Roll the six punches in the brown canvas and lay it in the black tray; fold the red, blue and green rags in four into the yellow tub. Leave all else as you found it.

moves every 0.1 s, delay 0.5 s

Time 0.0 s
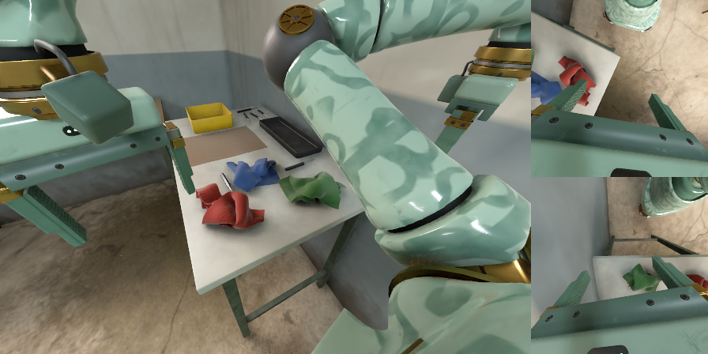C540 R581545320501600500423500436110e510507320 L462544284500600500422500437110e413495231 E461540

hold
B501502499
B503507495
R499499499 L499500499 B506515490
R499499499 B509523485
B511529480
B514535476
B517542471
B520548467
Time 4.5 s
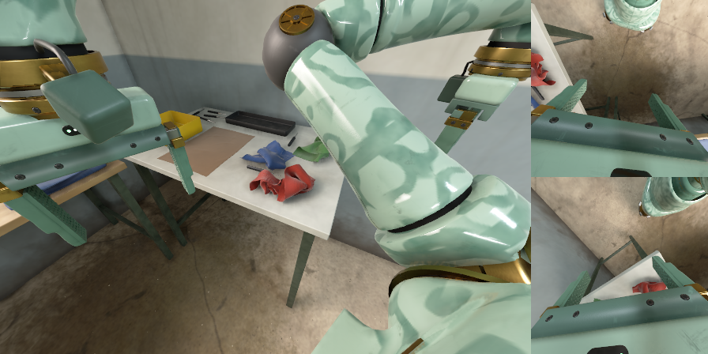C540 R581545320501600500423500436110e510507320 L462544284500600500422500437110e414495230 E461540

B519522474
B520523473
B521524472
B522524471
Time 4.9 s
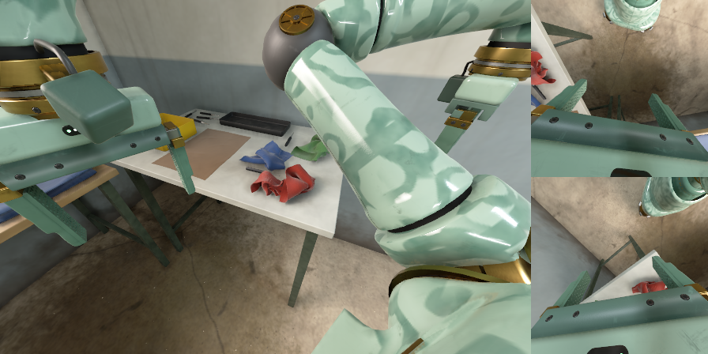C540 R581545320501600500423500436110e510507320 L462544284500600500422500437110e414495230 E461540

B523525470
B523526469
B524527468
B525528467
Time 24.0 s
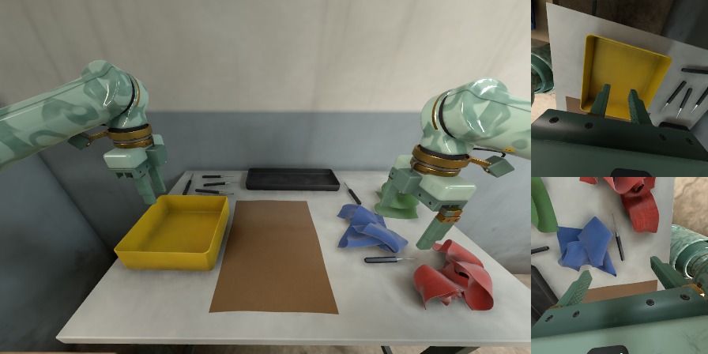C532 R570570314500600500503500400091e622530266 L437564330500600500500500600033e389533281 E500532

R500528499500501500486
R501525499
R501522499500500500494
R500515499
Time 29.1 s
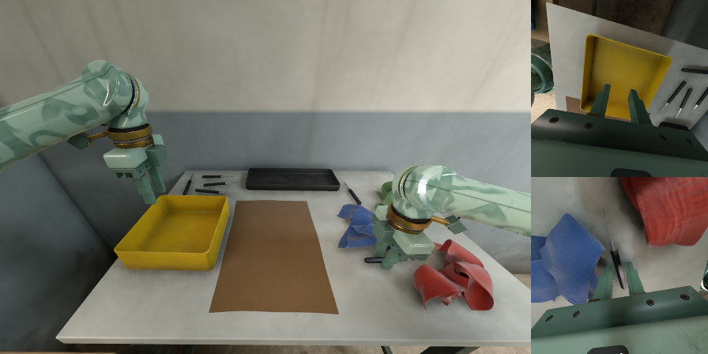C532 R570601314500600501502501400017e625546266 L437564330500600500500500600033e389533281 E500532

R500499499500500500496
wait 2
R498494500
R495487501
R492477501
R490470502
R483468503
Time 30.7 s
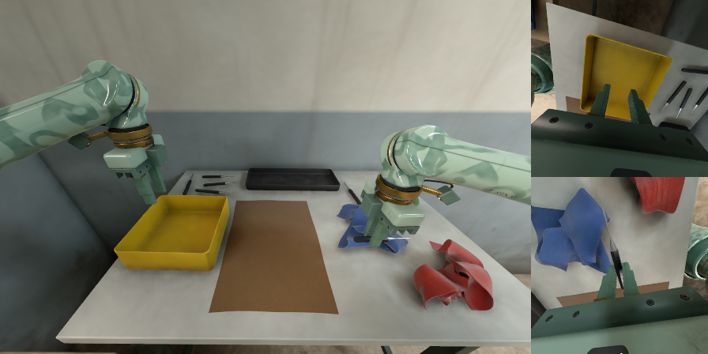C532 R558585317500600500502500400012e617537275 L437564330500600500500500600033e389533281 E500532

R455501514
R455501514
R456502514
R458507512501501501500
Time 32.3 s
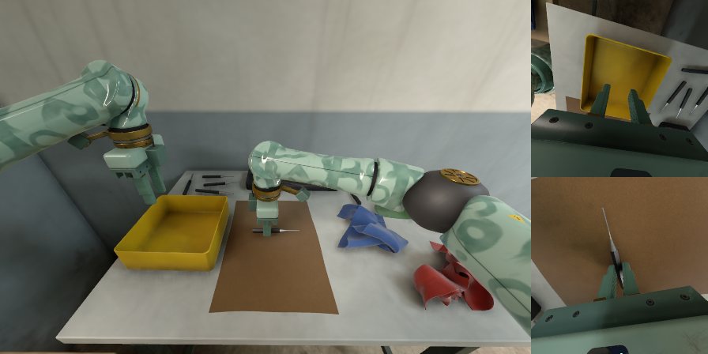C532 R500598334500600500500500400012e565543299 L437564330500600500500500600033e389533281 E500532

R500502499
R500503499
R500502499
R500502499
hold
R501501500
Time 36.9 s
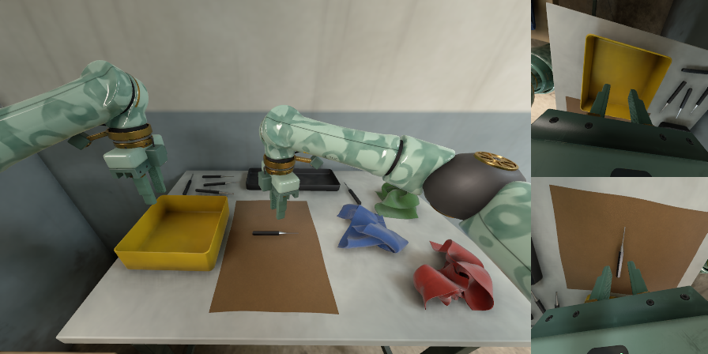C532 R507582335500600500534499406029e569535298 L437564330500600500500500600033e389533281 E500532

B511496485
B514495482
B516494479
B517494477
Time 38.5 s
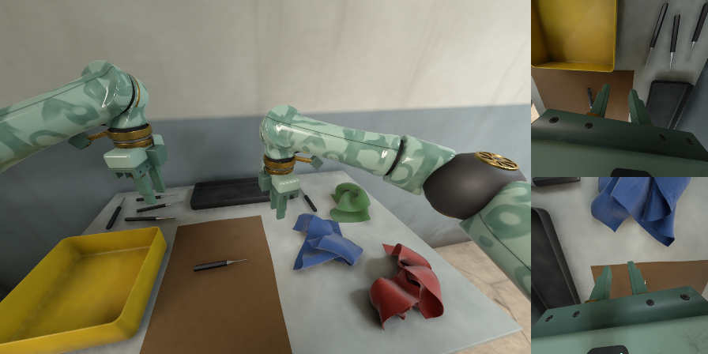C532 R507582335500600500534499406029e568535298 L437564330500600500500500600033e389533279 E500532

hold
hold
hold
hold
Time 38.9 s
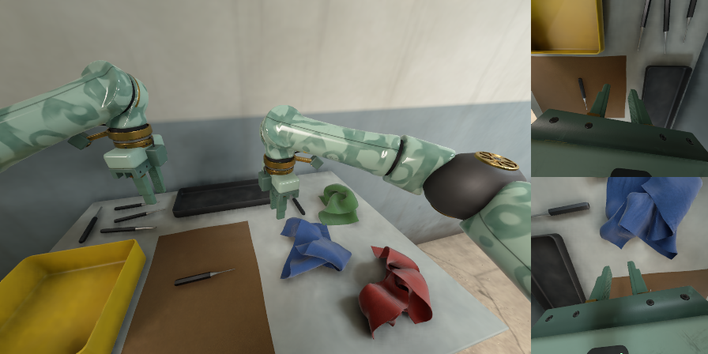C532 R507582335500600499534499406029e569535298 L437564330500600500500500600033e389533280 E500532

hold
hold
R501499501500498500500 L497500499
R502500503500495500500 L494501500
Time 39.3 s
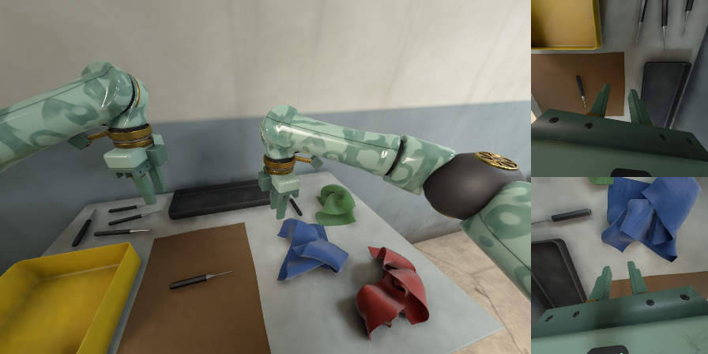C532 R507582335500600500534500406029e569535299 L437564330500600500500500600033e390533281 E500532

R504500505501491500500 L489503501500499500500
R506500507501488499500 L484505502500498500500
R507501510501485499500 L480506503500498500500
R507501511502483500500 L477507503500498500500
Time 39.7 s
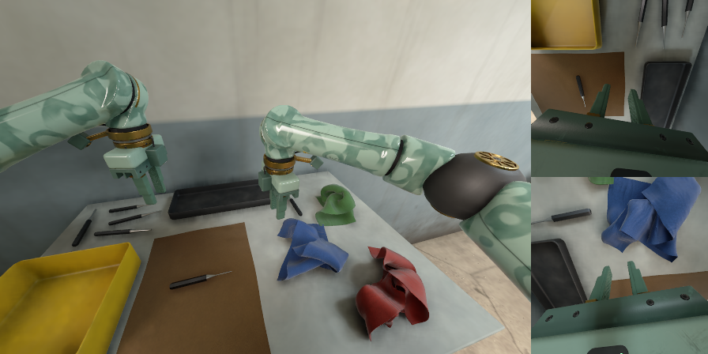C532 R507582335500600500534500406029e569535299 L437564330500600500500500600033e389533281 E500532

R508500512502482500500 L477507503500498500500
R508500512502482499500 L477507503500498500500
R508501512502482499500 L477507503500498500500
R507501511501483499500 L476507503500498500500
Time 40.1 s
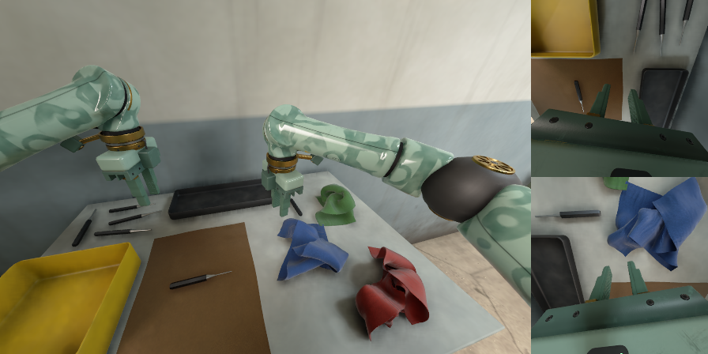C532 R509582338501600500548500412029e569537299 L431566331500600500499500600033e387534279 E500532

R508501512501483499500 L477506503500498501500
R507500512502483500500 L477507502500498501500
R508501511502482500500 L477507503500498500500
R508500511502482499500 L478507503500498500497
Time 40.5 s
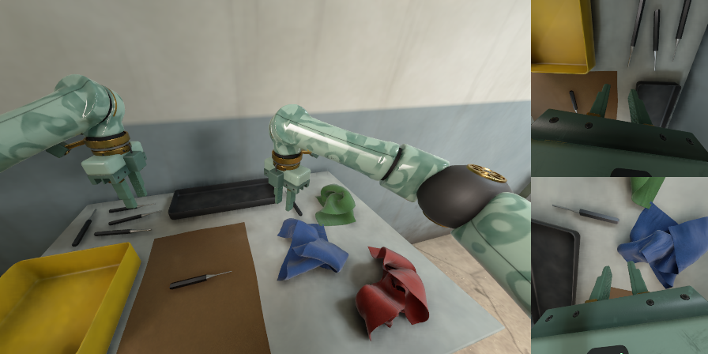C532 R512582343501600503569502428029e569540299 L421570333500600500496500600033e383537276 E500532

R508500511502483499500 L478508502501498500500
R508501512502483499500 L479510502
R507501512502483499500 L482511501500499500500
R507501512501482500500 L485513501
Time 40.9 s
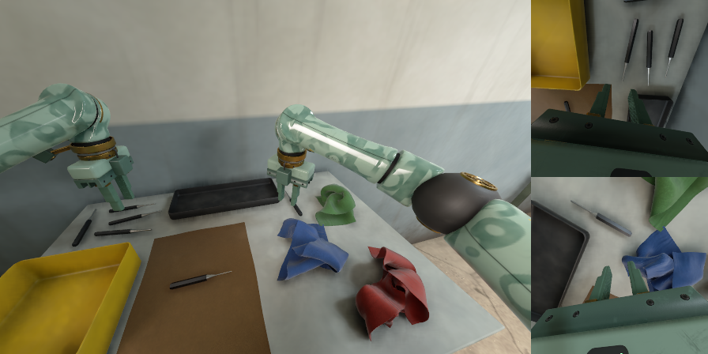C532 R516583349500600505586503448029e569544299 L411573334500600500493500600033e381540273 E500532

R508502511501482500500 L487517500500499501500
R508504511502483499500 L489519499
R507510510502483499500 L491521498
R506515508502483499500 L493522498
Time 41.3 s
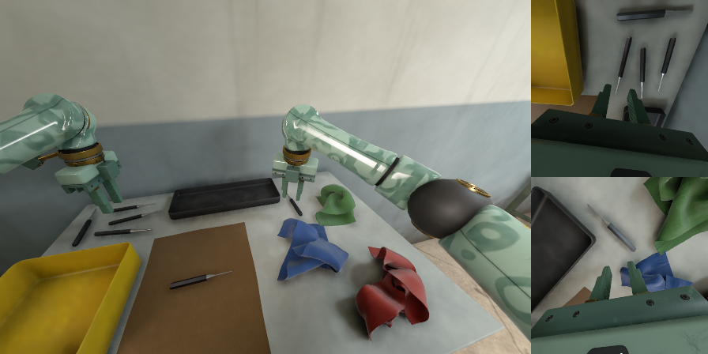C532 R519584354499600507596502473029e568546299 L402577336500600500491500600030e378543271 E500532

R506518507502484499500 L495521498e498515496
R506517506502486499500 L495517498
R504513504502490499500 L496512498
R503508502501494499500 L497508499
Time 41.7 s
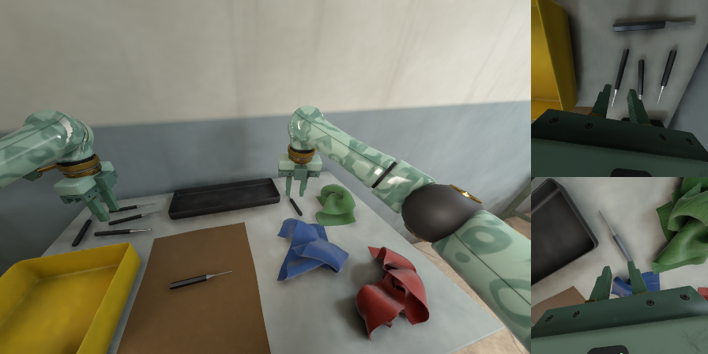C532 R522585359498600508600502499029e567549299 L397585336500600500489500599030e377547269 E500532

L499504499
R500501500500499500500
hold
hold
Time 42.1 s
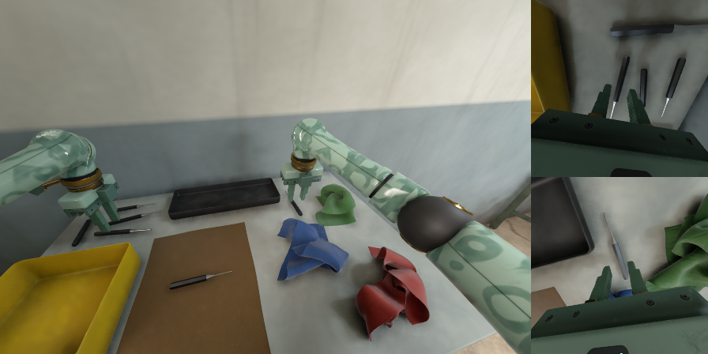C532 R525593362497599510598501521029e567554299 L394593335500600500489500599030e376552267 E500532

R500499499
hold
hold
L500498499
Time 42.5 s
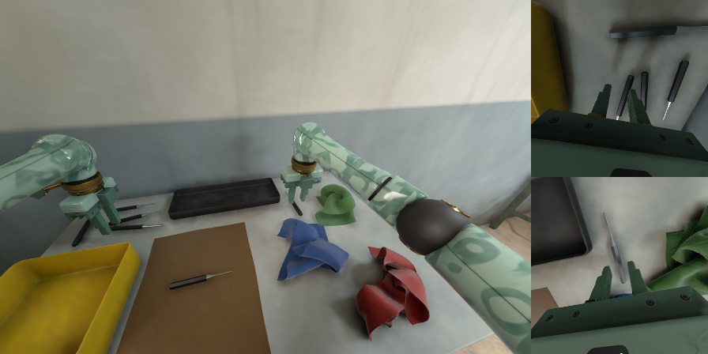C532 R525595362497599510597500526029e567556299 L394595335500600500489500599030e376554266 E500532

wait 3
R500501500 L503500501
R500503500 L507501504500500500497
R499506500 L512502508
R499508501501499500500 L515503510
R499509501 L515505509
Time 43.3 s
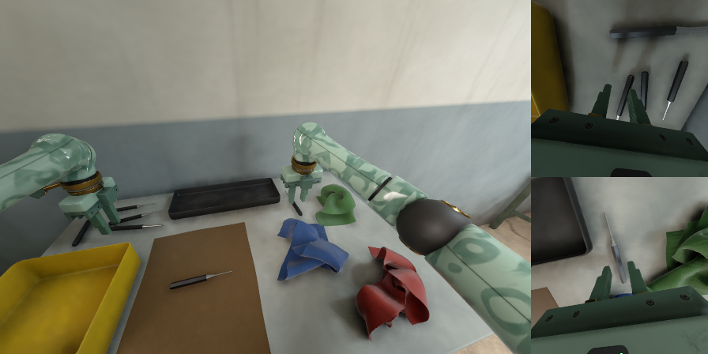C532 R525595362497599510597500525029e567556299 L394594335500600500489500599030e376553266 E500532

R499509501 L512507507
R500508500 L506508503501500499500
R499505500 L502508501
L500504499500500500500
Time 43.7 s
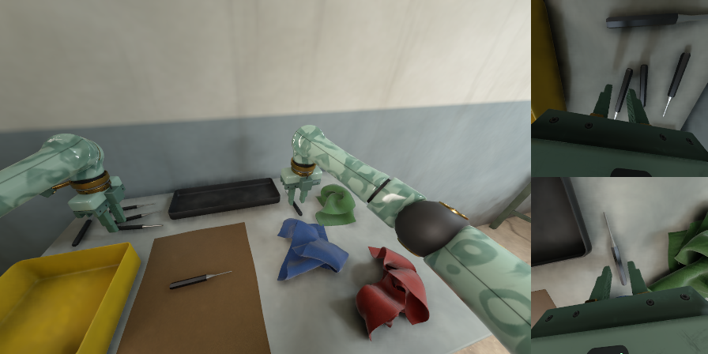C532 R525597363497599510597500525029e566557299 L398595338500600500489500599027e377554269 E500532

L501501499
hold
hold
hold
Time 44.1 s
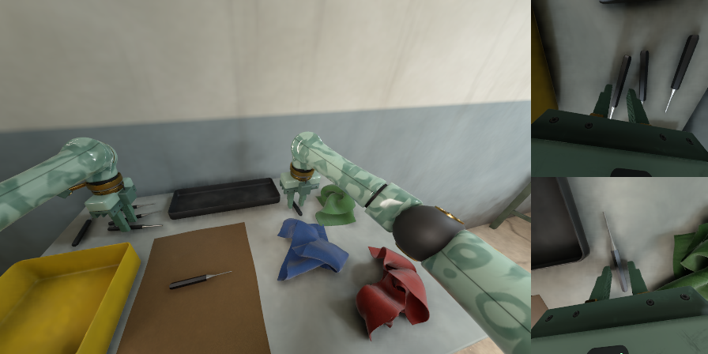C532 R524601363497599511597500526029e566559298 L401599340500600500489500599027e380556272 E500532

L500500500
hold
L500501499
L500501499
L500501499
L500501499
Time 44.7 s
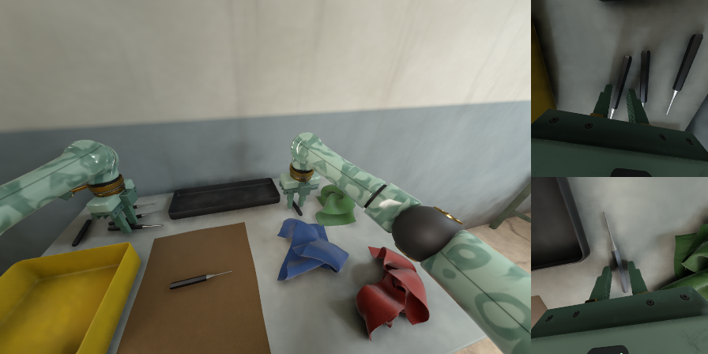C532 R524601363497599511597500526029e566559298 L402600340500600500489500599027e380556272 E500532

L500501499
L500501500
L500501500
L500501499
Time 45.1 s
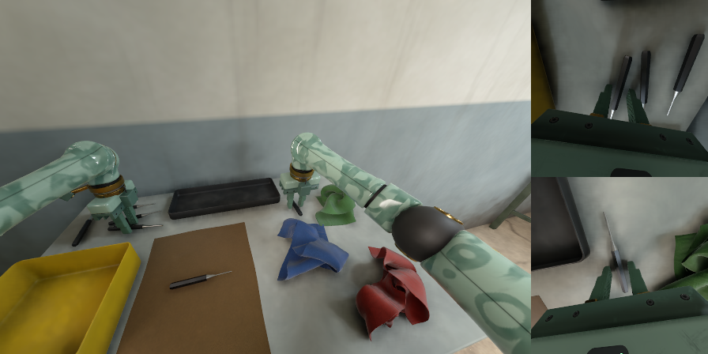C532 R524601363497599511597500526029e566559298 L402600340500600500489500599027e380557272 E500532

L500501499
L500502499
L500499499
hold
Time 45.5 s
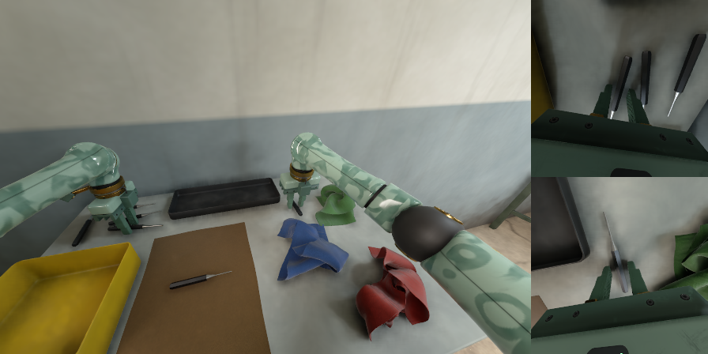C532 R524601363497599511597500526029e566559298 L402601340500600500489500599027e380557272 E500532

hold
hold
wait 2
L500498500
L500497500
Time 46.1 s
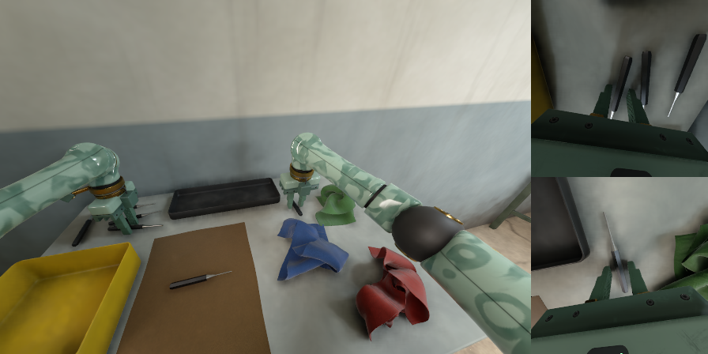C532 R524601363497599511597500526029e566559298 L401601340500600500489500599027e380557272 E500532

hold
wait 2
R500499499500500500494 L500499499500500500494
hold
R500499500500500500494
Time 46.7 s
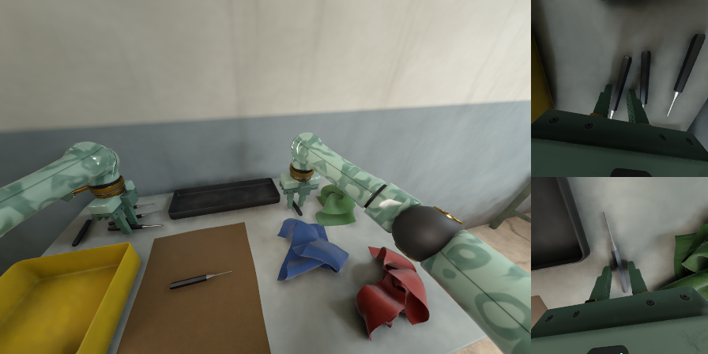C532 R524601363497599511597500526029e566559298 L402601340500600500489500599027e380557272 E500532

L500499499500500500494
R500499499500500500494
L500499500500500500495
R501499499500500500496
L501500499500500500496
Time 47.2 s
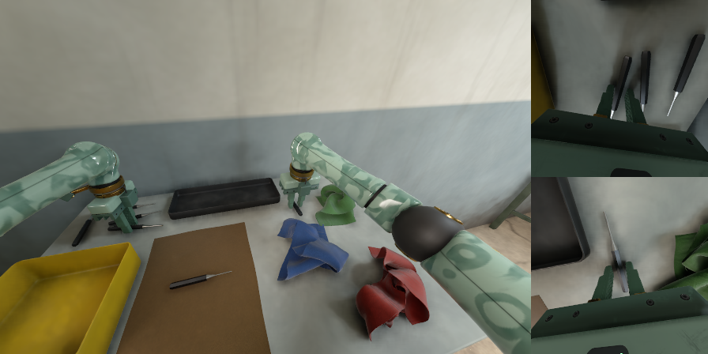C532 R524601363497599511597500526017e566559298 L402601340500600500489500599021e380557272 E500532

R500499500500500500496
L500500499500500500496
hold
hold
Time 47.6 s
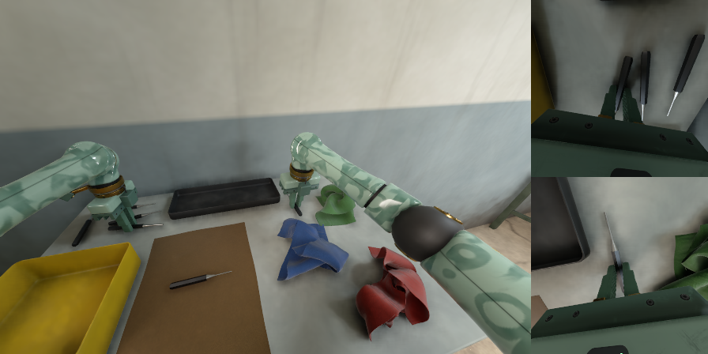C532 R524601363497599511597500526013e566559298 L401600340500600500489500599013e380557272 E500532

R500494498 L501495499
R499486497 L502489499
R498475495 L504480499
R498468493500501500500 L507473498
R497467492500503500500 L510468498
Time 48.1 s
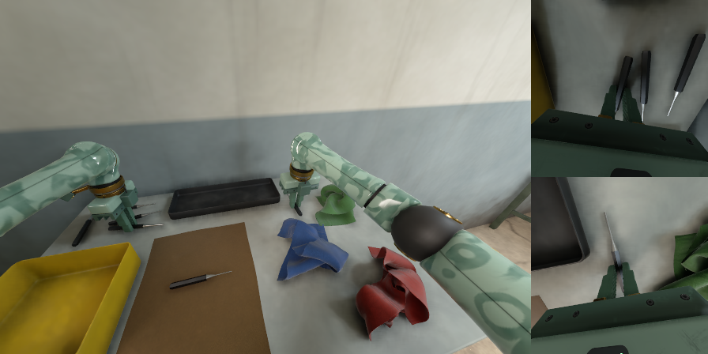C532 R524601363497599510597500526012e565559298 L402600340500600500489500599012e380557272 E500532

R496472491499507500500 L512467497
R494483489499511500500 L517474495500499500500
R493491487499515501500 L523481493500498500500
R494496487499517501500 L530488490500497500500
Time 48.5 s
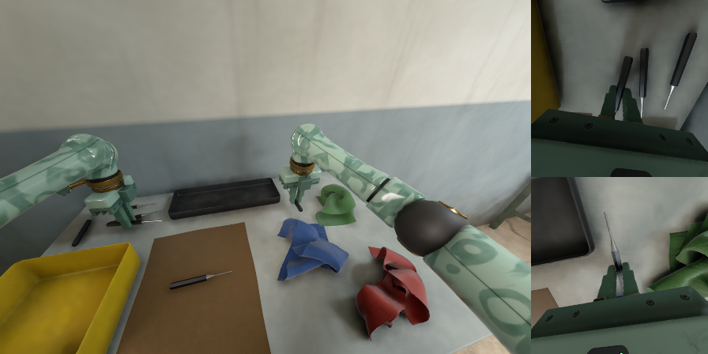C532 R524594362497599511597500526012e566556299 L403595340500600500489500599012e380555272 E500532

R494496487499517500500 L535492488500497500500
R493497486498517500500 L536495488500496500500
R492497486498517501500 L536497488500496499500
R493497488499517501500 L535497488500496499500
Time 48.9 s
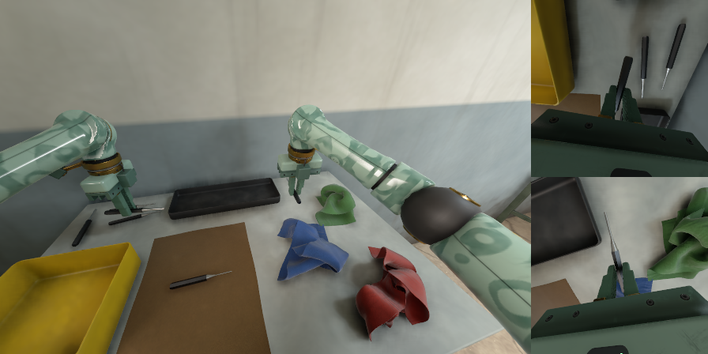C532 R521584358498599510599500514012e567550299 L409583338500600500488500599012e381548274 E500532

R493497488499517500500 L535498486500497500500
R493497487499517501500 L532501483500497500500
R493496486499517501500 L530505480
R493496486498517501500 L527508477500498499500
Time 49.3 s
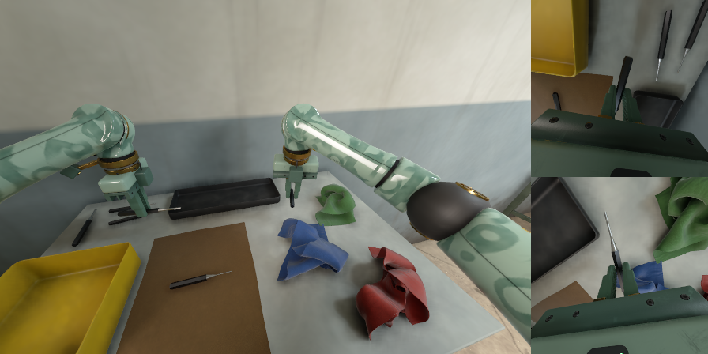C532 R519583353501600509599500488012e568548299 L424580334499600500483499599012e383544276 E500532

R492496487498517500500 L526510474
R492497487499517500500 L524511473
R493497487499517501500 L524512474499499500500
R493497486499517501500 L524514475
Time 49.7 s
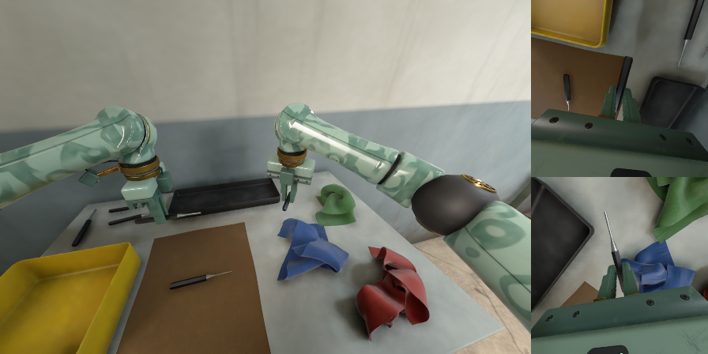C532 R515582348502600507593501463012e569544299 L438581327499600501478499598012e386542279 E500532

R493497487499517500500 L521515477500499500500e506510505
R493496488499516500500 L513519485
R494497490499513501500 L505522493
R496498492499509501500 L502519497
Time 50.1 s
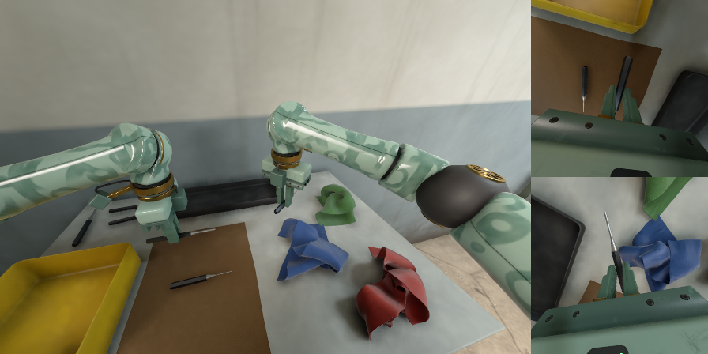C532 R512581342503600505580500440012e569540299 L449585317500600501476499597012e387543280 E500532

R497498495499506500500 L500513499
R499498497 L500506500
R500499499500501500500
hold
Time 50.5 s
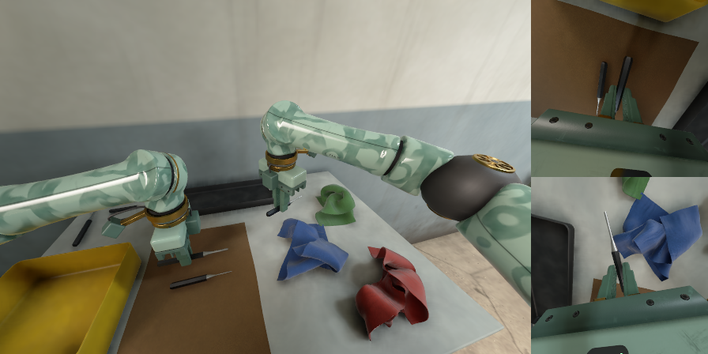C532 R509580337504600503563500423012e569536299 L456593309500600501475499597012e390547282 E500532

hold
R500499499
L500500499
L500501499
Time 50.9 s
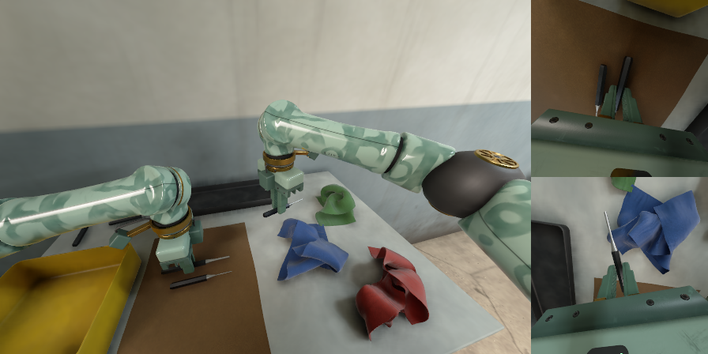C532 R508580335504600501557499418012e568535299 L456599309500600500475500597012e390551282 E500532

L500502499
L500502499
L500501499
L500501500
L500501500
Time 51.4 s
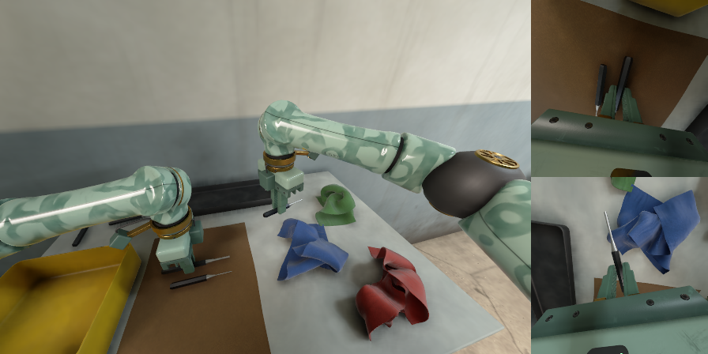C532 R508580335503600501557499418012e569535298 L456599309500600501475499597012e389551282 E500532

L500501499
L500501499
L500501499
L500501499
